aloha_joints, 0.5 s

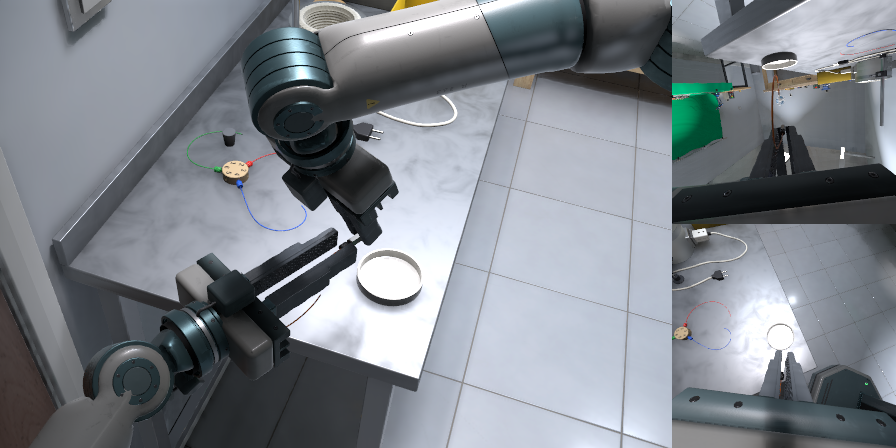R joints 109 9 -106 88 -83 100 -31, 629 -64 167, 12 -41 -91, -96 -28 0, 10. L joints 44 37 -52 108 111 -24 -51, 620 -26 157, 28 -96 0, 96 28 0, 20. Torso joints 636. Camera 173 229 717, 61 -34 -71, -44 -90 6
[0.770, 0.644, -0.915, 1.894, 1.933, -0.418, -0.892, 0.16, 1.905, 0.149, -1.855, 1.540, -1.454, 1.737, -0.537, 0.07, 0.636]

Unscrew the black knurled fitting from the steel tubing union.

[0.677, 0.558, -0.759, 1.881, 1.794, -0.548, -1.840, 0.16, 1.904, 0.149, -1.855, 1.540, -1.454, 1.737, -0.537, 0.00, 0.637]
